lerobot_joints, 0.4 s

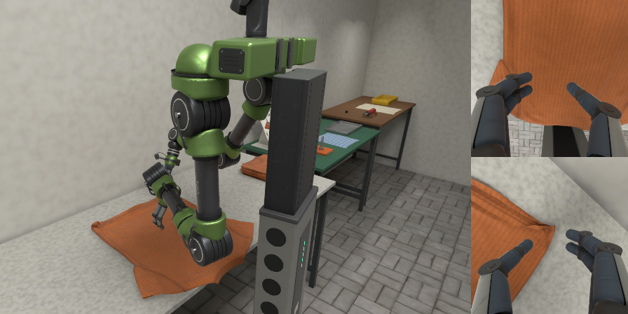R joints 19 25 72 30 -105 43, 644 -347 913, 37 -7 -93, 44 -87 23, 52, tips 0 -35 146, 12 34 147, -12 33 147. L joints -26 -13 125 35 -93 108, 352 28 947, 14 0 -99, -21 -98 -3, 54, tips 0 36 146, 12 -35 147, -12 -35 147. Torso joints 715. Base. Camera -372 953 1670, 40 -84 -36, -90 -44 3
{"right_j1.pos": 18.5, "right_j2.pos": 25.4, "right_j3.pos": 71.7, "right_j4.pos": 29.9, "right_j5.pos": -105.3, "right_j6.pos": 42.7, "right_grip.pos": 41, "right_thumb_x.pos": 0.0, "right_thumb_y.pos": -35.1, "right_thumb_z.pos": 145.6, "right_index_x.pos": 11.5, "right_index_y.pos": 33.6, "right_index_z.pos": 146.5, "right_middle_x.pos": -11.5, "right_middle_y.pos": 33.5, "right_middle_z.pos": 146.5, "left_j1.pos": -25.8, "left_j2.pos": -13.5, "left_j3.pos": 124.5, "left_j4.pos": 35.3, "left_j5.pos": -92.8, "left_j6.pos": 108.3, "left_grip.pos": 43, "left_thumb_x.pos": 0.0, "left_thumb_y.pos": 36.2, "left_thumb_z.pos": 145.8, "left_index_x.pos": 11.5, "left_index_y.pos": -35.0, "left_index_z.pos": 146.8, "left_middle_x.pos": -11.5, "left_middle_y.pos": -34.6, "left_middle_z.pos": 147.1, "t1.pos": 714.6, "forward.pos": 0.0, "left.pos": 0.0, "turn_left.pos": 0.0}

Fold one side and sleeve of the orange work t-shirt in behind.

{"right_j1.pos": 25.0, "right_j2.pos": 21.8, "right_j3.pos": 77.2, "right_j4.pos": 29.9, "right_j5.pos": -107.6, "right_j6.pos": 42.9, "right_grip.pos": 41, "right_thumb_x.pos": 0.0, "right_thumb_y.pos": -35.3, "right_thumb_z.pos": 145.6, "right_index_x.pos": 11.5, "right_index_y.pos": 33.4, "right_index_z.pos": 146.6, "right_middle_x.pos": -11.5, "right_middle_y.pos": 33.6, "right_middle_z.pos": 146.5, "left_j1.pos": -25.8, "left_j2.pos": -13.4, "left_j3.pos": 124.5, "left_j4.pos": 35.3, "left_j5.pos": -92.8, "left_j6.pos": 108.3, "left_grip.pos": 43, "left_thumb_x.pos": 0.0, "left_thumb_y.pos": 36.5, "left_thumb_z.pos": 145.9, "left_index_x.pos": 11.5, "left_index_y.pos": -35.2, "left_index_z.pos": 146.8, "left_middle_x.pos": -11.5, "left_middle_y.pos": -34.2, "left_middle_z.pos": 147.2, "t1.pos": 714.6, "forward.pos": 3.5, "left.pos": -2.8, "turn_left.pos": 4.2}
